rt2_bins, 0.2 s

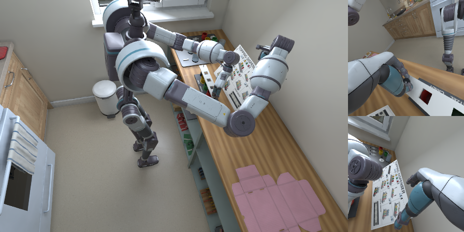R 724 -194 1229, 1 -1 -100, 64 77 0, 119, tips 21 -14 152, 30 130 154, 6 130 155. L 520 -134 978, 0 -1 -100, 66 75 -1, 16, tips 28 -40 153, 30 -77 155, 5 -75 154. Base. Camera -134 -870 2012, 24 51 -83, 94 -34 7

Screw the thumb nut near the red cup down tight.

0 128 128 128 128 128 128 0 128 128 128 128 128 128 128 128 128 129 128 128 127 127 81 255 128 128 128 128 128 128 128 128 128 128 128 128
